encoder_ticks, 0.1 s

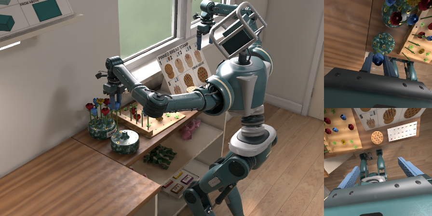R joints 134 42 -90 108 -49 107 -109, 331 -160 391, 0 0 -100, 0 -100 0, 110. L joints 129 73 -113 92 -79 103 -163, 425 450 261, 1 -1 -100, 0 -100 1, 29. Torso joints 358. Base. Camera -733 1637 1229, 52 -69 -51, -80 -61 1
3568,2531,1020,3271,1488,3261,810,110,3511,2879,761,3089,1152,3218,198,29,358,0,0,2048

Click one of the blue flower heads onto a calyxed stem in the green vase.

3567,2532,1019,3273,1487,3260,810,110,3502,2926,759,3101,1122,3218,165,1,359,0,0,2048
